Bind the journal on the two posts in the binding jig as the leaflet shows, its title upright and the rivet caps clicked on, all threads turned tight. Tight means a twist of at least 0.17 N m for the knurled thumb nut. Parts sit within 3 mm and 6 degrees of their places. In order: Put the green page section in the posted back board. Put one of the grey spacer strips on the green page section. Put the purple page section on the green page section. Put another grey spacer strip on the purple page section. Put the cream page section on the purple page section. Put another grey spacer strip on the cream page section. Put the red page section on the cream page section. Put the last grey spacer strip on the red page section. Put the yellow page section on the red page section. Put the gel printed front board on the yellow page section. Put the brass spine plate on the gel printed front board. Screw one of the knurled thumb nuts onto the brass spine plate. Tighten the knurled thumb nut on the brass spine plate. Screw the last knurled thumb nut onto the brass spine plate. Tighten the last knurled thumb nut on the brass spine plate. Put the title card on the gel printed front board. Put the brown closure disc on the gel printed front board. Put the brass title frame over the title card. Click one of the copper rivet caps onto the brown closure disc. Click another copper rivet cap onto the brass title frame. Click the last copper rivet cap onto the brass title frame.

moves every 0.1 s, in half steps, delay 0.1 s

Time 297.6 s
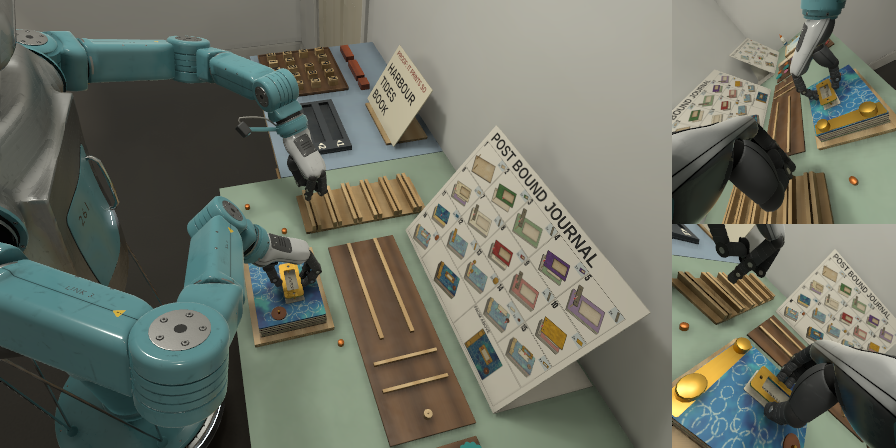C549 R482680376500600499597500525032t516523624i521569626m504569625e464608301 L488669422500600500433500574000t521456580i518452625m506456575e421629489

hold
R499502497503496499500
R497504496504494500500
R497506496
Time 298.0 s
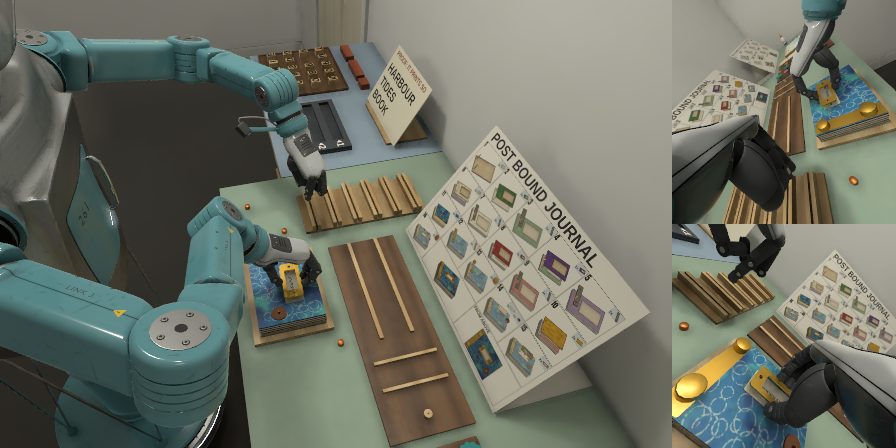C549 R482680376500600500596500527032t516523624i521569626m504569625e463609299 L488669422500600500433500574000t521456580i518452625m506456575e421629489

R500508500
hold
R500502500
hold
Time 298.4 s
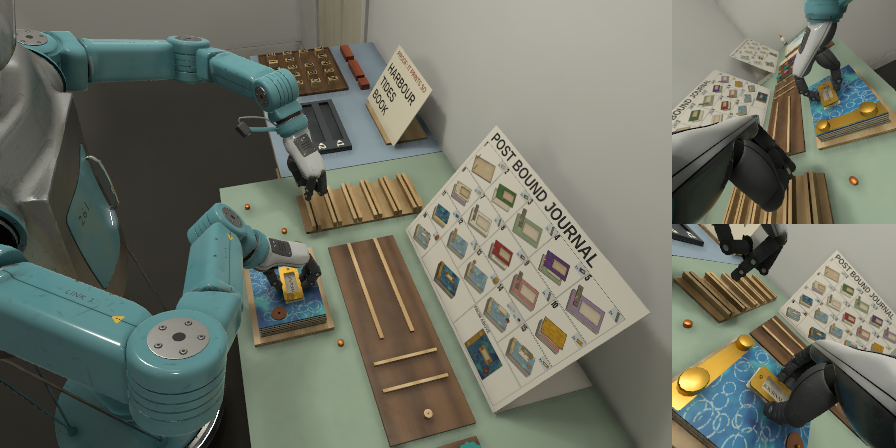C549 R482681376500600501596500527032t516523624i521569626m504569625e463609299 L488669422500600500433500574000t521456580i518452625m506456575e421629489

hold
hold
R500502500
Rt500509498i500495498m500497499
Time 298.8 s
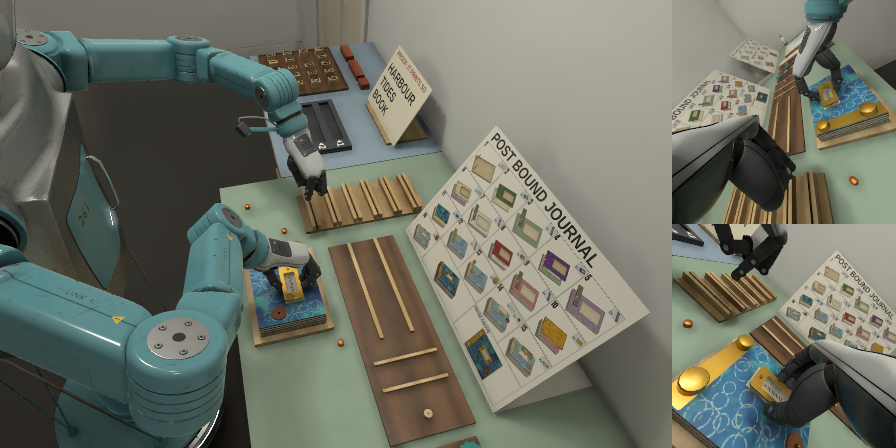C549 R482681375500600501596500527032t516523624i521569626m504569625e463609299 L488669422500600500433500574000t521456580i518452625m506456575e421629489

R500502500t500503500i500498500m500499500
Rt500499500i500501500m500501500
Rt500499500i500501500
Rt500498500i500502500m500502500
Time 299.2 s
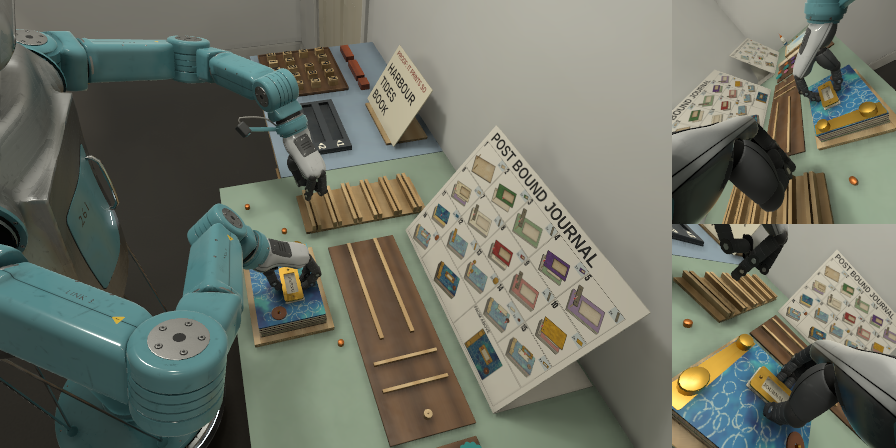C549 R482681375500600501596500527034t516521625i521571626m504571626e463610299 L488669422500600500433500574000t521456580i518452625m506456575e421629489

Rt500498500i500502500m500503500
Rt500495500i500506500m500506500
Rt499494500i500505500m500505500
Ri500503500m500503500
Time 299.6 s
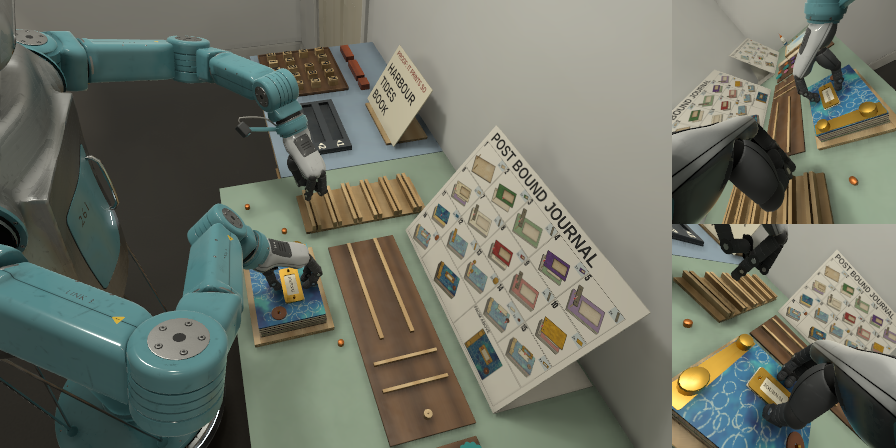C549 R482681375500600501596500527043t516518625i521576626m504575626e463610299 L488669422500600500433500574000t521456580i518452625m506456575e421629489

hold
Rt499500500
hold
Rt500501500m501500500
Rt500501500
Rt500502500
R500492500
R500448500e497466492
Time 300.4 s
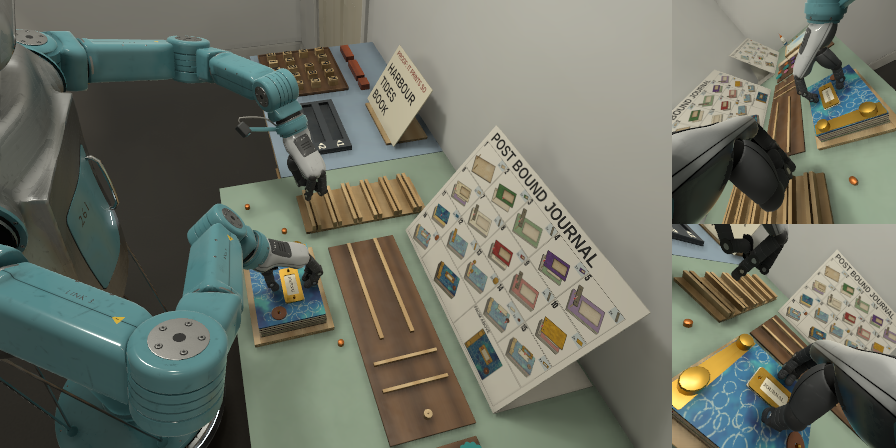C549 R481681375500600501596500527045t515517625i521576626m505576626e463609299 L488669422500600500433500574000t521456580i518452625m506456575e421629489

R500406500m499500500e494442490
R500426500
R500472500
hold
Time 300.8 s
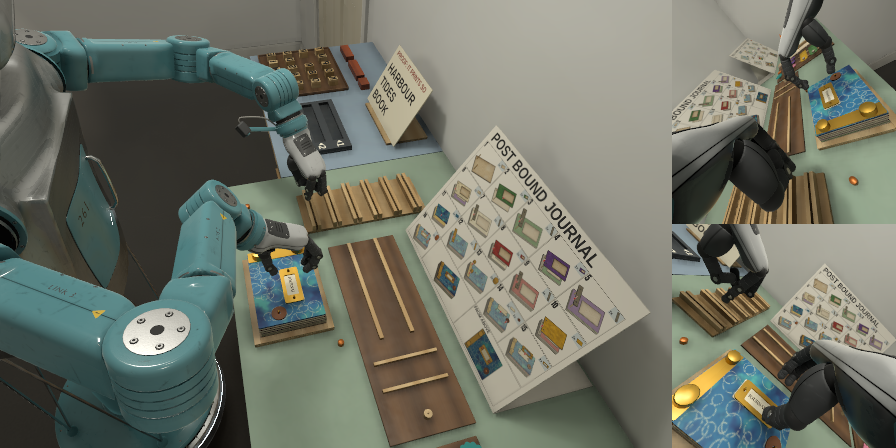C549 R481668375500600501596499527044t515517625i521576626m504576626e462601297 L488669422500600500433500574000t521456580i518452625m506456575e421629489

hold
hold
Rt500497501i500504501m500496498
Rt500488501i498514501m501482488
Rt500478500i496523499m502469468
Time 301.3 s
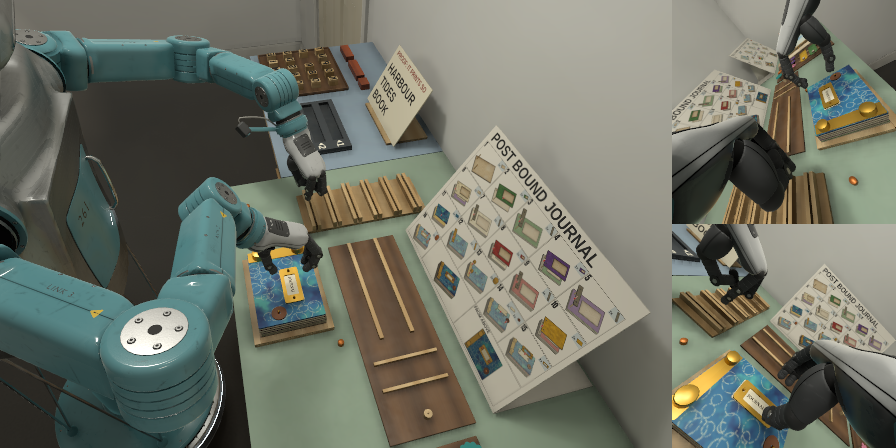C549 R482668375500600501596500527045t515516625i521578626m504574624e462601297 L488669422500600500433500574000t521456580i518452625m506456575e421629489

Rt500475498i495524497m502473458
Rt500480497i496517497m502485465
Rt500489498
Rm500498493
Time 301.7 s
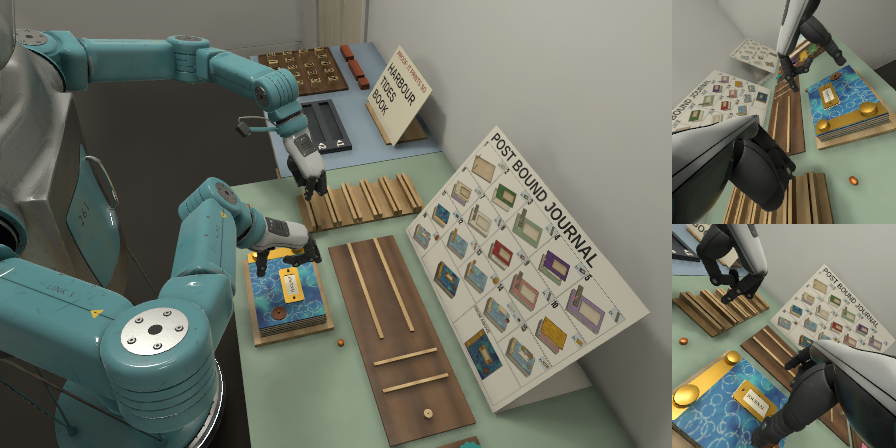C549 R482668375500600501596500527069t515490624i516605624m506543581e462601297 L488669422500600500433500574000t521456580i518452625m506456575e421629489

Rm500500495
R504500495500494500500t500507501i500497501m500501496
R529506467499464502500t500513502i500492502
R556514438499432502500t500515500i500489502e446490410
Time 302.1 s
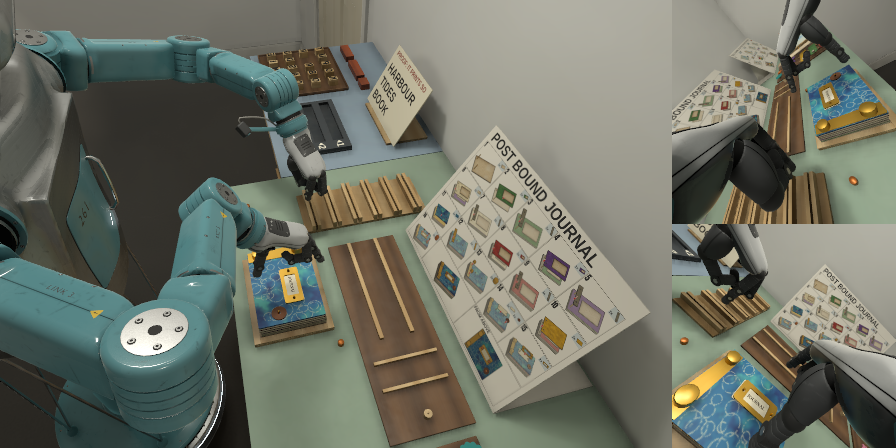C549 R484668373500600500593500537064t515494624i516603625m506544574e460601292 L488669423500600500433500574000t521456580i518452625m506456575e421629489

R560514431500426500500t500513495i500487500e443484415
R551508445501438498500t500511490i500488495e461488448
R542506454501448498500t501512484i500489490e474492467
R541510455500450500500t500509486i500488483
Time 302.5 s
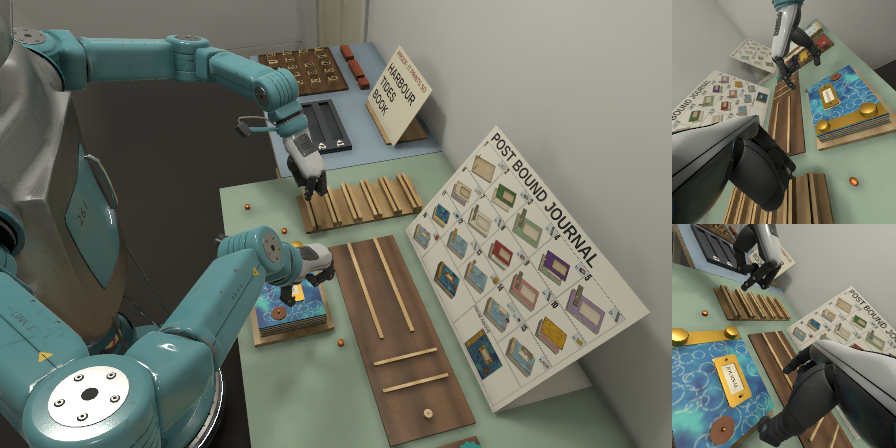C549 R493671362499600499570501572042t515509618i516587623m506544574e451599280 L488669422500600500433500574000t521456580i518452625m506456575e420629489

R544512455500452500500t501511491i501490487
R543518456500452500500t501511496i501490492e500532496
R540522459501452498500t501511499i501490498e502554496
R533548467501462498500i501494499e506566505
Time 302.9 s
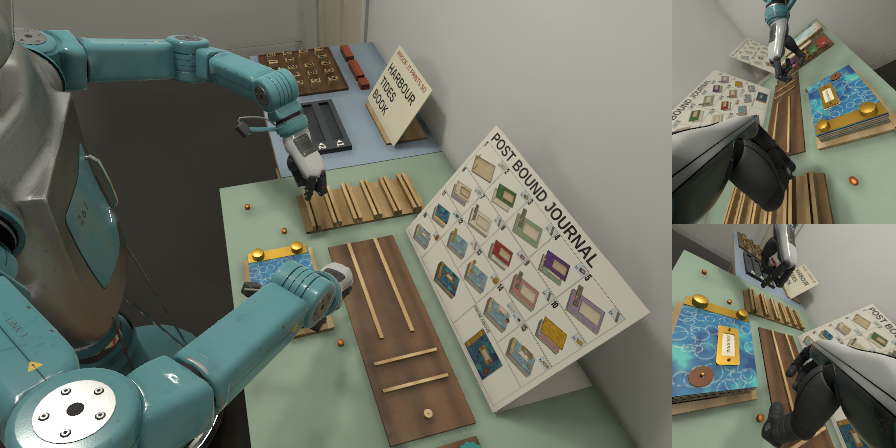C549 R504674352500600500537500593019t517524606i517572608m506544574e451605279 L488669422500600500433500574000t521456580i518452625m506456575e421629489

R526586479500476500500i501495500e515564520
R516586490t500496500i500499499
R506546496t500496499i501496499m500500499
Rt501500500i500497500m500500501
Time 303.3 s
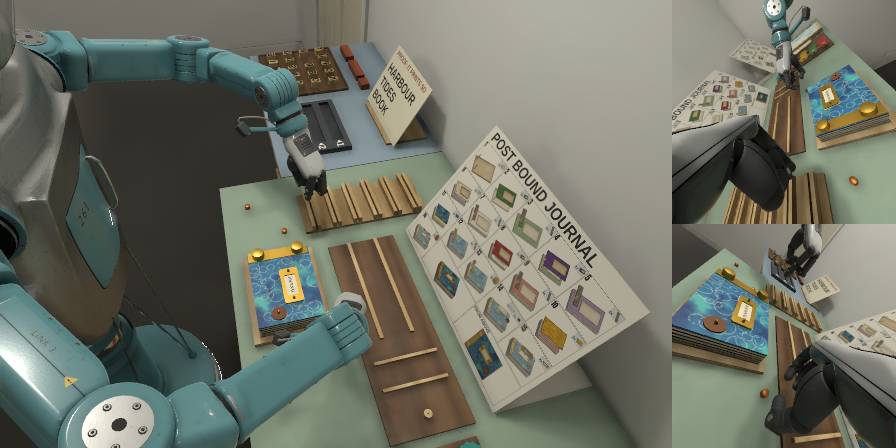C549 R508688349499600500527500596016t517525607i517568607m506544574e453615282 L489669422500600500433500574000t521456580i518452625m506456575e421629489

Rt500503500m500500501
R500500500t500504500m500500501
Rt500501500i500498500m500500499
R499504502t500501500i500499500m500500499
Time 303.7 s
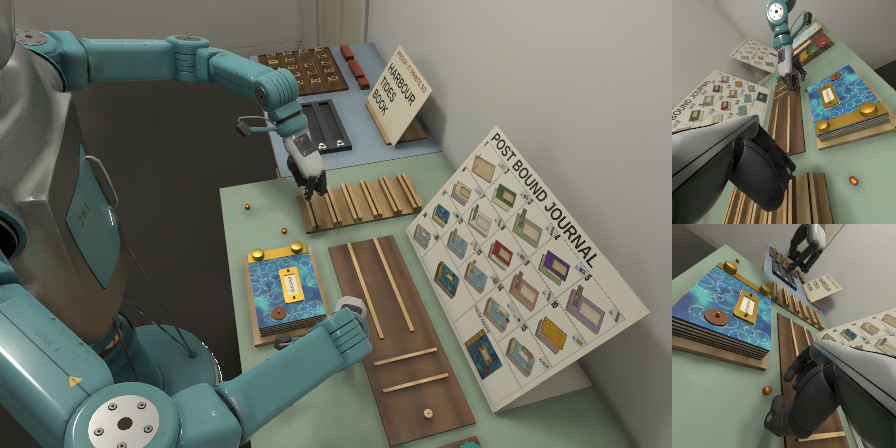C549 R507688349500600500527500596012t517527606i517566608m506544575e453615282 L488669422500600500433500574000t521456580i518452625m506456575e421629489

R495520506i500498499
R491538509500498500500t500501500i500501500
R492542507m500500501
R496534503
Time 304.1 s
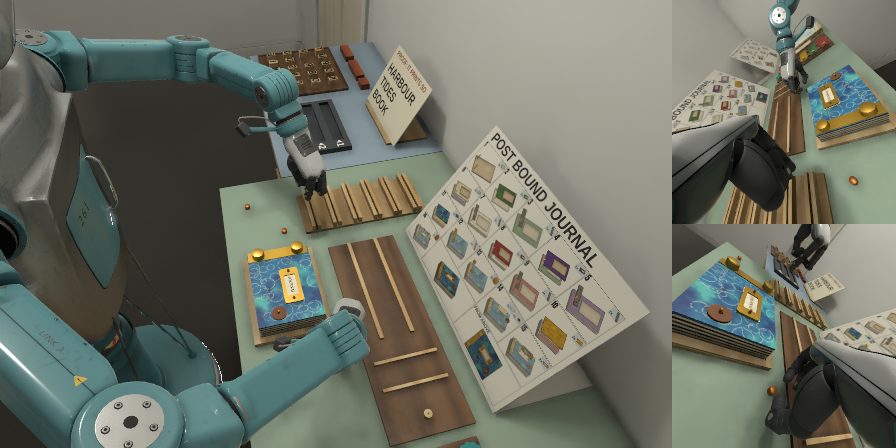C549 R506694350500600500526500596011t517528606i518565607m506544574e454618283 L488669422500600500433500574000t521456580i518452625m506456575e421629489

R500518500
R500506500
hold
Rt500503500i500497500
Rt500505500i500495500
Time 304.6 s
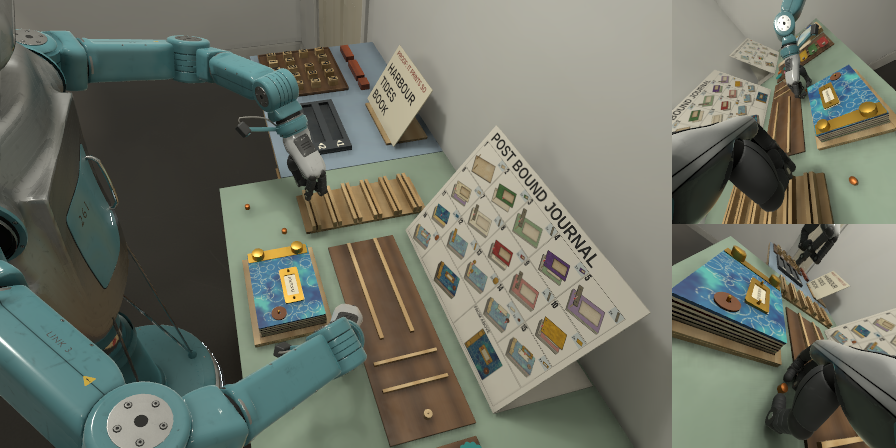C549 R506697350500600500526500596011t517529606i518565607m506543575e454619284 L488669422500600500433500574000t521456580i518452625m506456575e421629489

hold
Ri500496501
Ri500496501
Rt500501500i500495500
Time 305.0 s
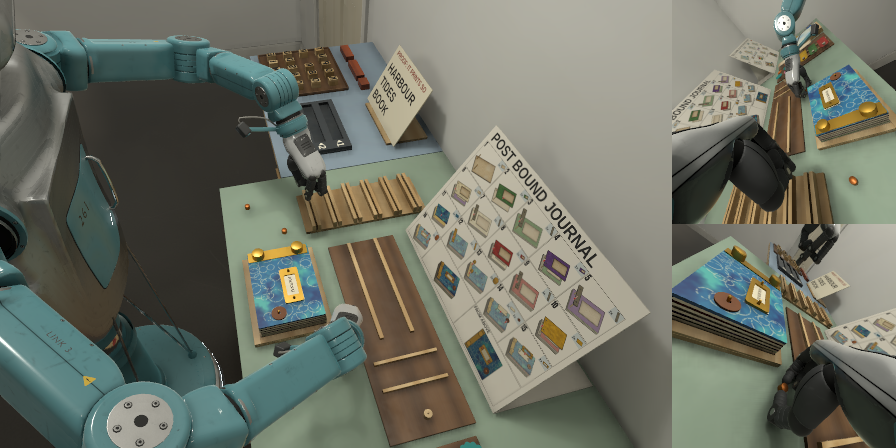C549 R506697351500600500526500596003t517533606i518560608m506543575e454619284 L488669422500600500433500574000t521456580i518452625m506456575e421629489

Rt501502500i501495500
Rt500499499i500499499
Rt500502498i500498498m500500498
Rt500502498m500500497
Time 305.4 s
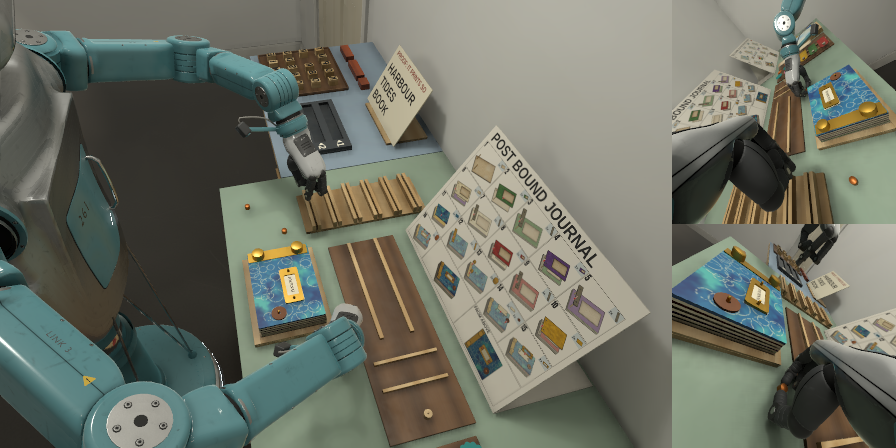C549 R506697350500600500526500596003t517533606i518558607m506543574e454619284 L488669422500600500433500574000t521456580i518452625m506456575e421629489

Rt501504499i501497499
Rm500500497
Rm500500497
Rt500503499i500497499m500500497
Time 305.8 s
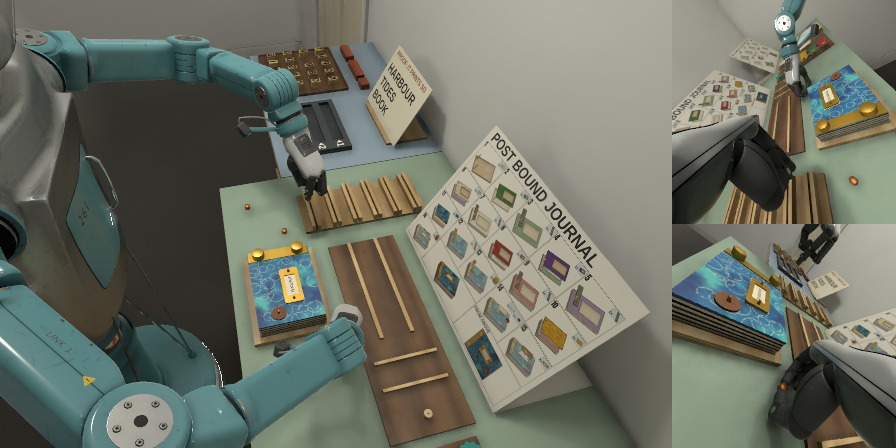C549 R506697350500600500526500596002t518534606i519557607m506544570e454619284 L488669422500600500433500574000t521456580i518452625m506456575e421629489

Rm500500497
R500496500
R500476500m500500497
R500448500
